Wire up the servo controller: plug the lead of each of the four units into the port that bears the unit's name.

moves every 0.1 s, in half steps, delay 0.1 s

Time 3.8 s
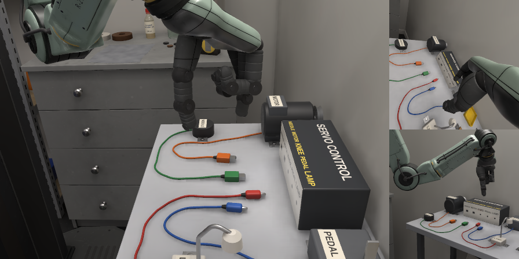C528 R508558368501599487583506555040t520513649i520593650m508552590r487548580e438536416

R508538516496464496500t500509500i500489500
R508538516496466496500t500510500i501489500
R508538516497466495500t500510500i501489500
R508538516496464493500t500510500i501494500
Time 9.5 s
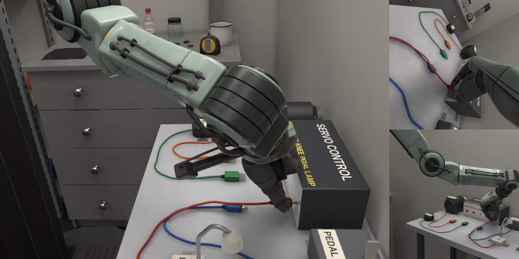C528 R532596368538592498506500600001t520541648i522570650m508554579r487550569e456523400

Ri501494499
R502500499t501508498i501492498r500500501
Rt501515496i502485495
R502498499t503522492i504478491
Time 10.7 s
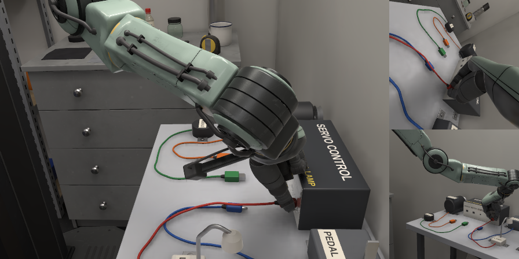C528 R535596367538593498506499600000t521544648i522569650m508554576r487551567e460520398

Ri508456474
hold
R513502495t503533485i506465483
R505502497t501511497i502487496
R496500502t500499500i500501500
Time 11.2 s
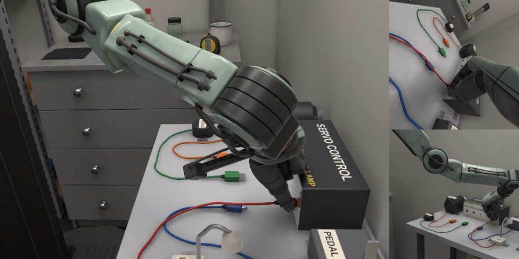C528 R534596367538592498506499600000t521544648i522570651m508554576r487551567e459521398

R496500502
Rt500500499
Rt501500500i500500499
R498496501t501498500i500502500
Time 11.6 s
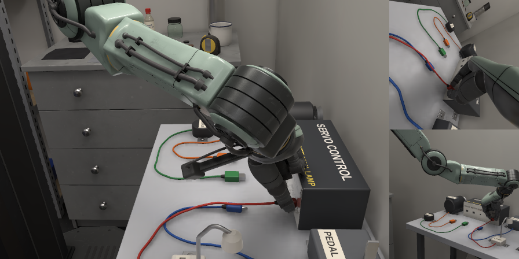C528 R534596367538592498506500600003t521541648i522572650m508554576r487551567e458522399

R491478504500502500500t500496500i499505500m500499503r500499504
R480464510500504500500t499495500i498505500m500499507r500499506
R461474524501506502500t498497500i498502499m500501508r500499506
R443492538501510502500i499500500m500499508r500499507
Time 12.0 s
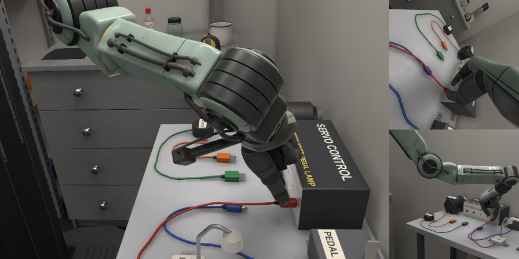C528 R529590370538593497509500600009t520536648i521577650m508553582r487550573e452527404

R445502537501510502500m500499506r500499506
R454504530501508502500m500499505r500498505
R473504518501506502500r500499503
hold
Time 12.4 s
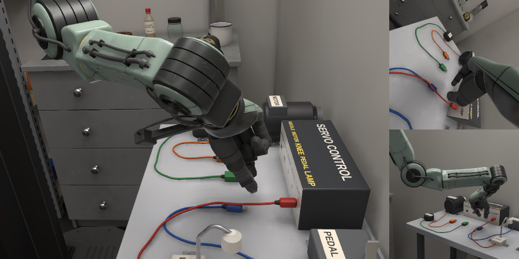C528 R519591376537593494516500599009t520536648i521576650m508552589r487548579e443534413

R498500501500500500500
hold
hold
R504518500
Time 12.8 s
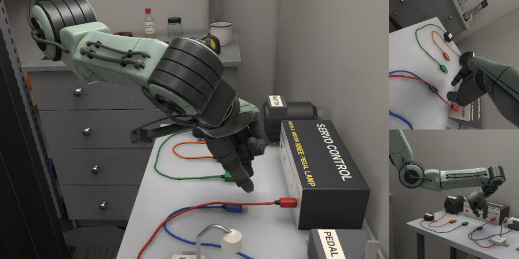C528 R519591376537593494516500599009t520536648i521576650m508552589r487548580e442535414

R508540498
R507550492
R504548487
R491534487
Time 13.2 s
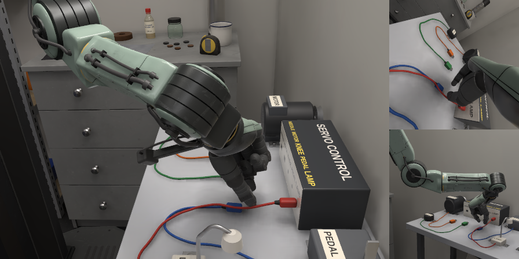C528 R521601375537593495516500599008t519537648i521576650m508552589r487548580e444533411

R472514489t500500501
R462504497t501500501
R462502504
R473502505
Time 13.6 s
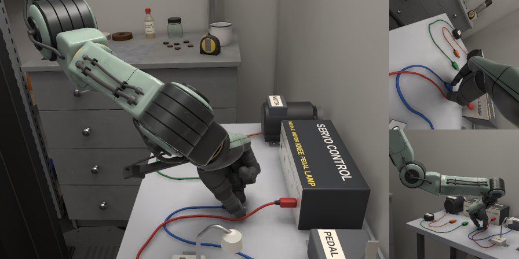C528 R514603374537593494516500599008t519537649i521576650m508552589r487548580e440535413

hold
hold
Rt501499500
R500500500t500499500
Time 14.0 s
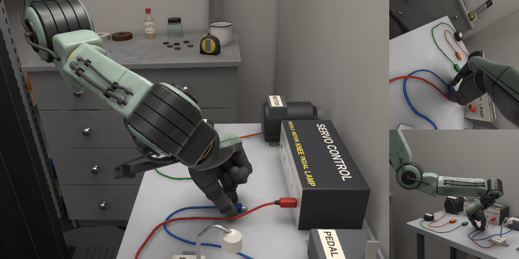C528 R512603374537593494516500599008t520537649i521576650m508552589r487548580e440535413

Rt500503500i501496500
Rt500506500i501494500
Ri501494500
Rt500505500i501493500
Rt500502499i500496499
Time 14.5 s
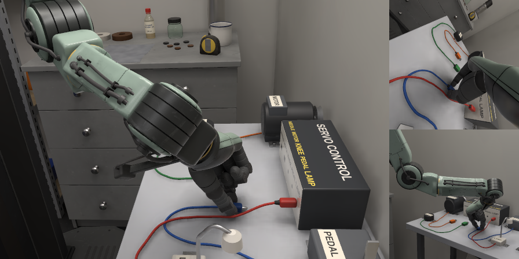C528 R512603374537593494516500599002t520541649i521572651m508552589r487548580e440535413

Rt500508498i501491497m500500499r500500499
Rt501514496i502486495m500500496r500500496
Rt501511497i502489497
R500492500t500508498i501491498m500500496r500500496
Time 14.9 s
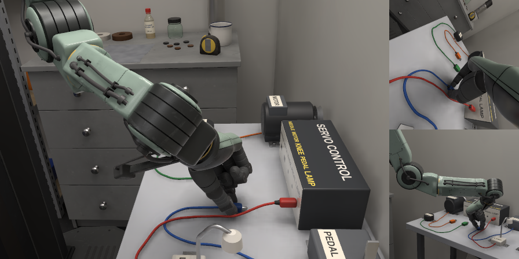C528 R512603374537593494516500599000t519542649i521570651m508552587r487549577e440535413

R500470500m500500496r500500497
R505450502m500500496r500500497
R524442508500496500500t501508498m500500496r500500497
R547450514501492502500t501510498i502490497m500500496r500501497
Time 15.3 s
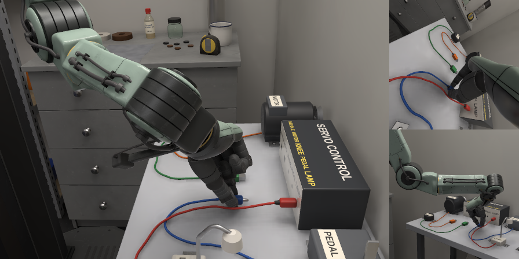C528 R513595374537593494516500599000t519542649i521570651m508553582r487549573e440535414

R570478519501488502500t501508498i501492497r500501497
R575508520500488500500m500501498r500501498
R554526513500492500500i501491497r500501499
R527530504t501510497i501490497
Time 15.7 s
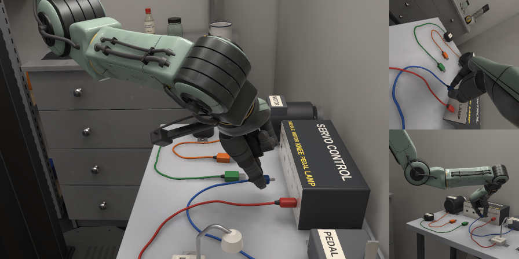C528 R528592378536593497507500600001t519542649i521570651m508553578r487550570e450530410

R507518501t501511497i502488497m500500499r500501499
Rt501512496i502487496r500501498
R499500498t501509497i502489497m500500498
Rt501508498i501491497m500500499
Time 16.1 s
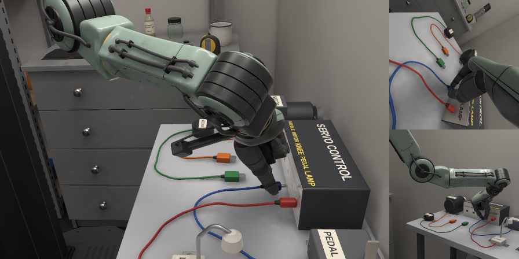C528 R530596379536593498507500600000t519542649i521570651m509553577r487551568e451530409

Rm500500501r500500501
R502500499
R509500500500502500500i501492498
R516498501500504500500
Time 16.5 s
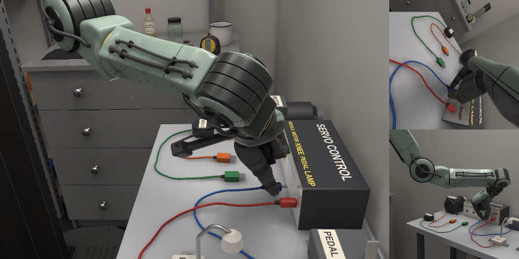C528 R530596378536593497507500600001t519542649i521570651m509553578r487551569e452529409

R516498501
R510500502
R504500500m500500501r500500501
Rt501510497i502490497
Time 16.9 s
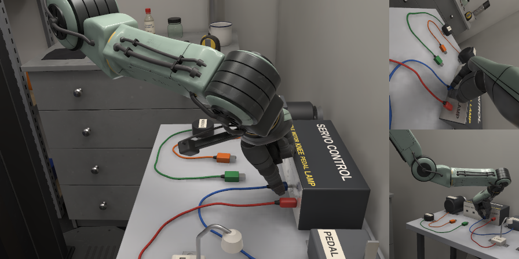C528 R533596379536593497509500600001t519542649i521570651m509554578r487551569e453529408

Rt501511497i502488496m500500499r500500499
Rt501512496i502487495
Rt501519494i503480493r500500499
Rt503534486i506467485m500500501r500500501
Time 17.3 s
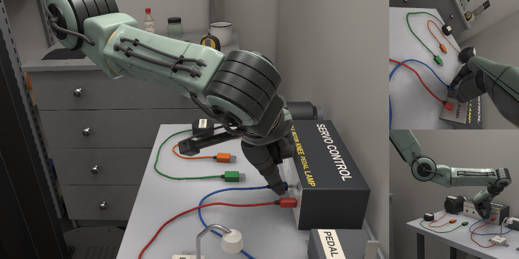C528 R533596378536593497509500600000t519542649i522569651m509554577r487551568e453529408

R504500500t506547475i509455473r500500501
R511502499i510455473m500500499r499500500
R515502499t507547475r500500499
R517502498
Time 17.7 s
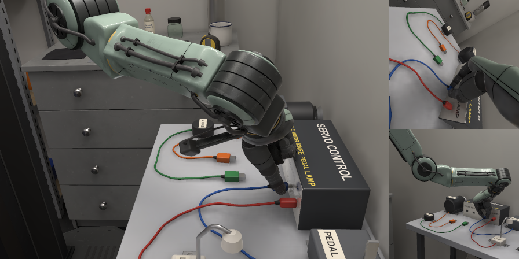C528 R533596378536593497509500600000t519544649i522569651m509554577r486551569e454528408

R521502496t506546476r500501499
R524502495
R527504495
hold
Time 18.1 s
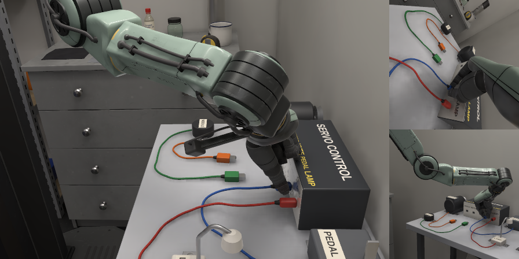C528 R535596378535594498508499600000t520544648i522570651m509554577r486552568e456527406

hold
R508502498t503531487i506468485
R498500501t500508498i501492498
R498500501t501500500i500501500
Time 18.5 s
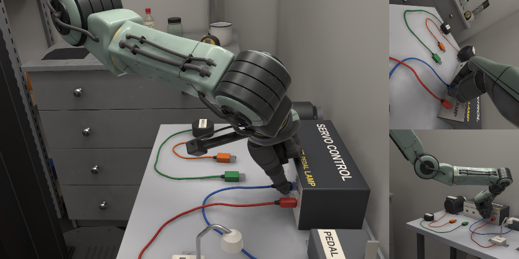C528 R535596378536593497508500600000t520544649i521570651m509554576r486552568e455528407

R500500500t501500500
R500500500t501500499i500501499
R498496501t500500499
R495480503t501497499i500503499
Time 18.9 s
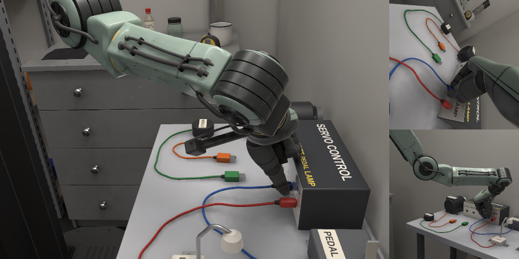C528 R535596378536593497509500600002t520541649i522572651m509554576r486552568e455528408

R486466507t500494500i499506500m500500502r500498504
R464474522t500491500i499508500m499499509r500499506
R445492541t499494500i499505500m499500507r500499506
R434500551m500500504r500499506
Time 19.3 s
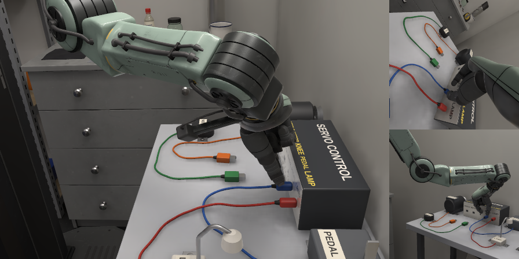C528 R529590382536593497509500600012t520535648i521579650m508552582r486551572e447533414

R430504553501500502500i500499500m500500503r500498505
R433504549m500500503r500498505
R441504543
R455504534501500502500m500500503
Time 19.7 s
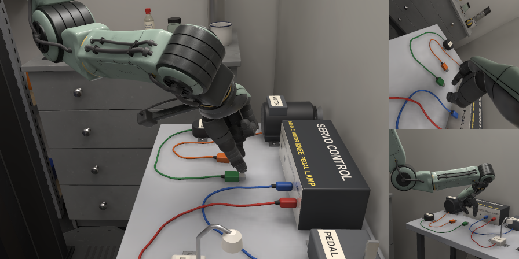C528 R514591393536593497509500600014t520533648i521579650m508553586r486548579e434540426

R467504523m500500503
R484502513
R496500504m500500502
R500500500
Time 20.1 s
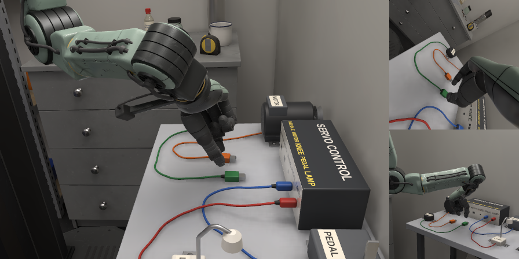C528 R508591397535593497509500600013t520533648i521579650m508553589r486548580e431541429

hold
R502502499
R511516499
R520530499
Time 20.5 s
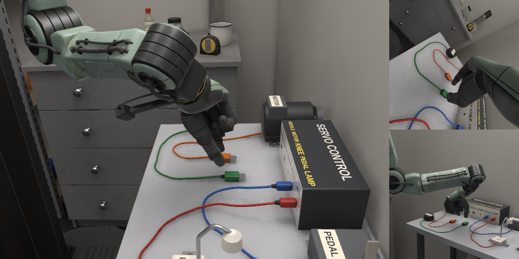C528 R509592397535594497509500600013t520533648i521579650m508552590r486548580e431541429

R521538501
R518540500
R511536499500500500500
R504528500
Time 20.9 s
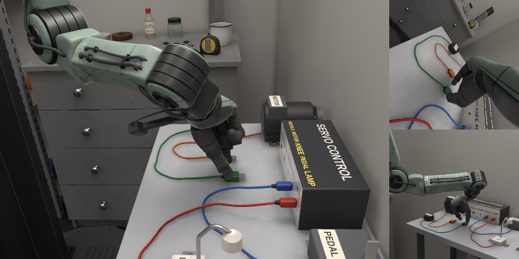C528 R513600397535594497509500600013t520533648i521579650m508552590r486548580e434540427

R500516500
R500504500
hold
hold
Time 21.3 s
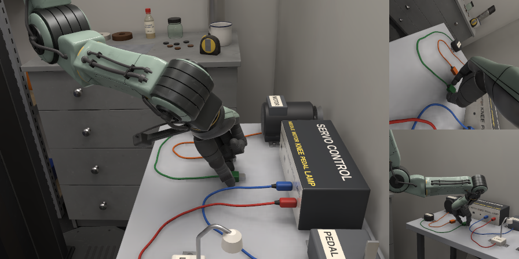C528 R513603397535594497509500600013t520533648i521579650m508552590r486548580e434540427

Rt500502500i500496500
Rt500504500i500495500
Ri501494500
Rt500503501i501494500
Rt500503501i501494500
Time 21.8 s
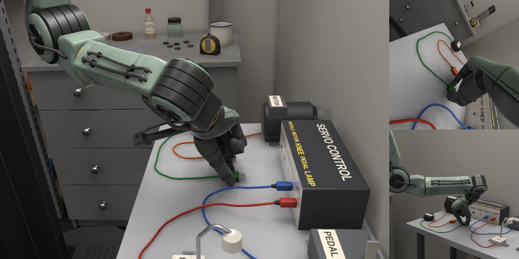C528 R513603397535594497509500600008t520536649i521574651m508552590r486548580e434540427

Rt499500500i500497499
Rt500505498i501494498m500500498r500500499
Rt501510496i502490496m500499496r500500496
Rt501509497i501492497
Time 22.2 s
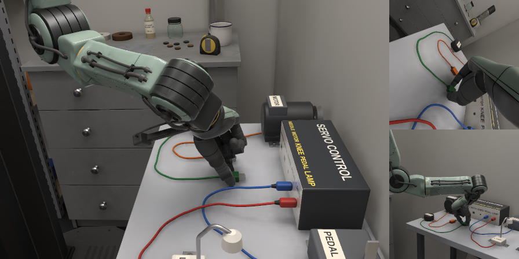C528 R513603397535594497509500600006t519537648i521572650m508552588r486548578e434540427

Rt501505499i501495499m500500496r500500496
R500488500m500500496r500500497
R501466502m500500496r500500497
R517460516500498500500m500500496r500501497
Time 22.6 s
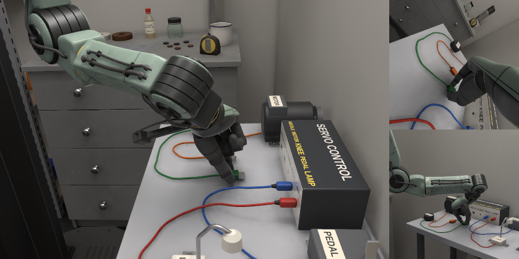C528 R513600397535594497509500600006t520537648i522572650m508552583r486548574e434540427

R539470538503496501500
R556484553503496501500i500495498m500501497r500501498
R561494559502496499500r500501498
R555498546504496498500t501506498i500494498m500501498r500501498
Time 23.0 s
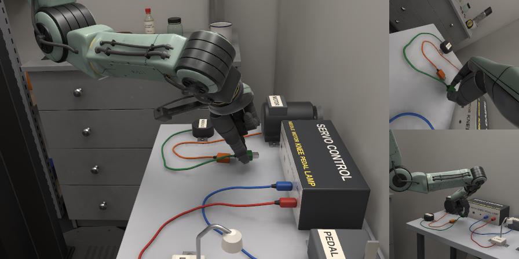C528 R524595408534594499506499600006t520537648i521572650m508553579r486550571e438539428

R545502527t501508498i501493498m500501498r500501498
R530502510502498499500t501509498i501492498m500501498r500501498
R513500503t501510497i501490497m500500498r500501498
R503500501t501508498i501491498m500500498
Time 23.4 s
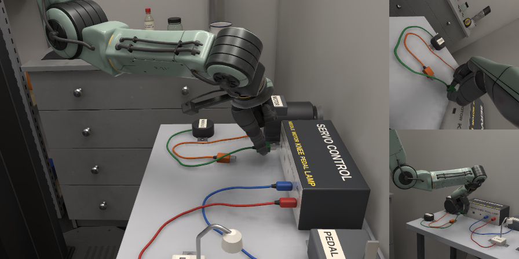C528 R531596411534594501504498600006t520538648i521572650m508554577r486551568e443538427

R500500500t501504499i501495499m500500499
Rm500500501r500500501
R504500498
R511500499
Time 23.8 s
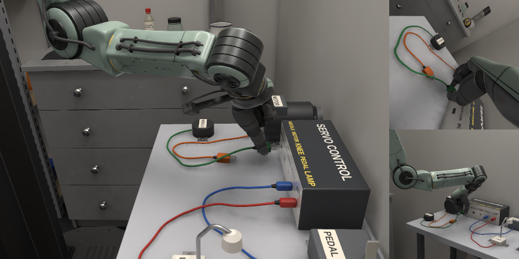C528 R531596411535594501504497600007t520537648i521572651m508554577r486551569e443538427

R516498501502498499500
R513500500
R509500500
hold
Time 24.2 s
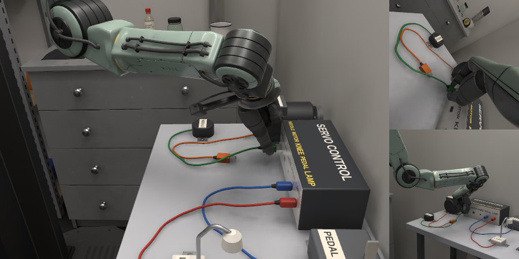C528 R534596411535594502503497600007t520537648i522572651m508554577r486551569e446537425

Rm500499501r500499501
hold
hold
R505500497t501510498i501490497m500500501r500500501
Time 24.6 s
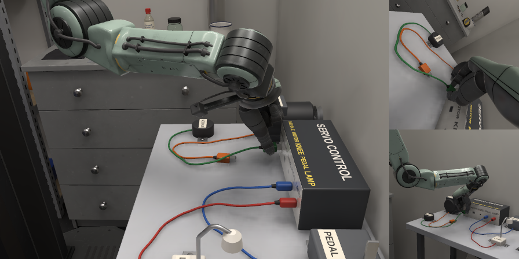C528 R534596411535594502503497600006t520537648i522572651m508553578r486550570e446537425

R510500497t501517495i502483494
R514500497t502523493i504477491m500501499r500501499
R516500496t502527490i505473488r500501498
R517502494t503531488i506469486m500501498
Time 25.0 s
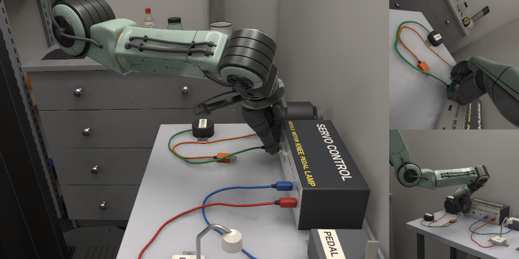C528 R536596411535594502503496600005t521539648i523571650m508554578r486551569e448536424

R519502493t503534485i505465482
R521502494t503538482i505461479m500500499r500500499
R525502492t504541480i508458476m500500499
R523502493
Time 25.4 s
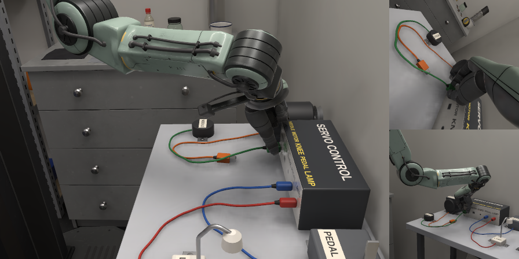C528 R538596411534594503503496600003t522541647i523572650m508554576r486551568e450535423

R518502495i508456475
hold
hold
R506502499t501521492i504476490
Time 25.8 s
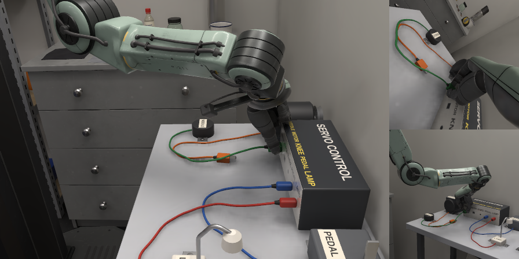C528 R538596411534594503503496600003t523541647i522573650m508554576r486551568e450535423

R498500501t501500500i500499500
R497500499t501500500i500501500
Rt500499500
R498500501i500500499
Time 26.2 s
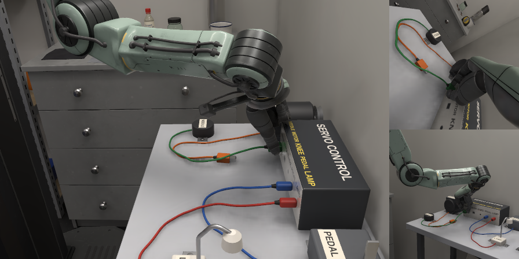C528 R537596411535594502503497600006t523539648i522575651m508554576r486551568e449535424

R498496501t500499500
R494480501t500496500i499503500
R483466497498504501500t500496499i499504500
R458474488498510501500t500497500m500499502r500499502
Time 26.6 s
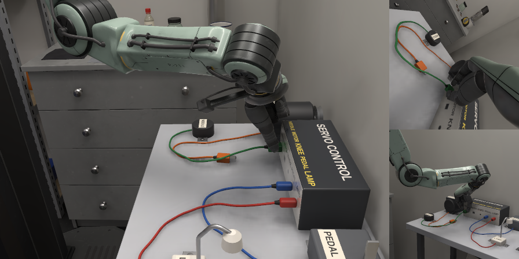C528 R536592411535594501505497600011t523536648i521578650m508554576r486551568e446536425

R434492480497514499500t498499501i499501500m500499507r500498506
R427502476497516499500t497499501m500498509r500499506
R432504476498516501500m500498506r500499507
R445504481498512501500m500498505r500499506
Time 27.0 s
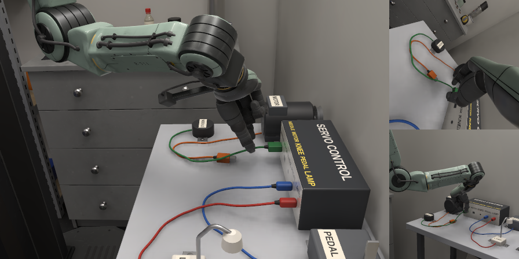C528 R521591405535593495516499599012t520534648i520579650m509552584r486550574e434540430

R461504486498508501500m499500503r500499505
R481502494
R495502498498502501500m500501502
R500500500m500501502r500500501
